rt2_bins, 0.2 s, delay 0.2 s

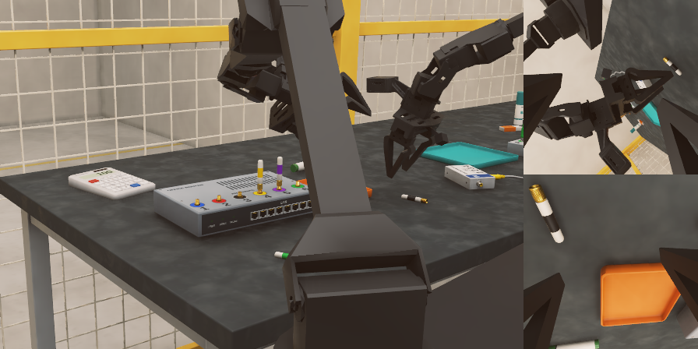R 465 -170 71, 34 9 -94, -21 98 2, 66. L 437 8 181, -40 -83 -40, 78 -8 -62, 66. Camera -217 846 376, 69 -68 -26, -70 -71 2

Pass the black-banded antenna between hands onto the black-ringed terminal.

0 120 119 125 126 132 124 0 128 128 128 127 128 128 1
